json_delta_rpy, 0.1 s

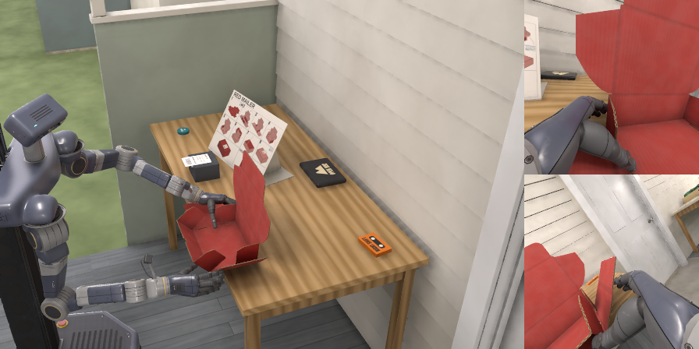R 553 -222 834, 69 69 -19, 72 -66 21, 96, tips 16 -9 123, 21 106 124, 4 106 125, -13 107 121, -28 104 102. L 645 95 803, 39 -66 -64, -92 -28 -28, 96, tips 25 9 123, 21 -98 126, 4 -106 125, -13 -107 122, -28 -104 103. Base. Camera 547 -1663 2085, 11 84 -52, 99 -13 0

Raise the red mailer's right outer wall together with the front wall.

{"right": {"position": {"x": 2.4, "y": 2.6, "z": 5.0}, "rotation": {"roll": -0.6, "pitch": -0.9, "yaw": 0.0}}}
